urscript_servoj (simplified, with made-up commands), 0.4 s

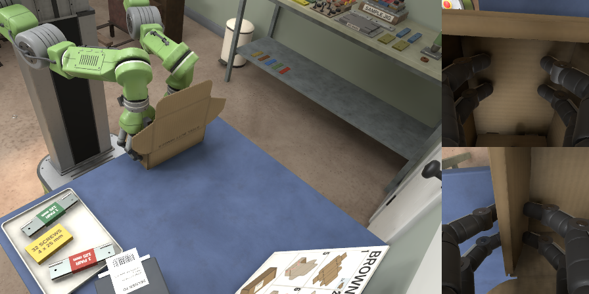R joints -15 -9 65 52 45 -130 -26, 525 -84 38, 10 -1 -99, 4 100 0, 17, tips 18 -18 145, 18 15 145, -18 14 144, -18 -17 145. L joints -19 -4 62 47 49 -133 -113, 508 51 18, 0 0 -100, 100 -1 0, 52, tips 18 34 146, 18 -34 146, -18 -34 147, -18 35 147. Torso joints 716. Base. Camera 1033 -434 700, -41 58 -71, 71 69 16
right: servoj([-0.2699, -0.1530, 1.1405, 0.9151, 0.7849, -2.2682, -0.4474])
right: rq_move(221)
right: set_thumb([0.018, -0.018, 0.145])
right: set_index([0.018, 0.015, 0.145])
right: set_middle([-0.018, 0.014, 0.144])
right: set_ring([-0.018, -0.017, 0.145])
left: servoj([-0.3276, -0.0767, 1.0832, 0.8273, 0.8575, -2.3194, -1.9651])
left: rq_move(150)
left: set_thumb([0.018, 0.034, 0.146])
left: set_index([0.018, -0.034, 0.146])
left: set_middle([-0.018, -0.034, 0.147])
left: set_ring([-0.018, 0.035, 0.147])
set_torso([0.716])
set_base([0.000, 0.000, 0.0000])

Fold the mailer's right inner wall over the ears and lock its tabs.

right: servoj([-0.2528, -0.1563, 1.1369, 0.9194, 0.7875, -2.2647, -0.4661])
right: rq_move(255)
right: set_thumb([0.018, -0.009, 0.142])
right: set_index([0.018, -0.002, 0.138])
right: set_middle([-0.018, -0.002, 0.138])
right: set_ring([-0.018, -0.001, 0.140])
left: servoj([-0.3299, -0.0700, 1.0646, 0.8197, 0.8455, -2.3077, -1.9666])
left: rq_move(142)
left: set_thumb([0.018, 0.035, 0.147])
left: set_index([0.018, -0.036, 0.147])
left: set_middle([-0.018, -0.035, 0.147])
left: set_ring([-0.018, 0.039, 0.149])
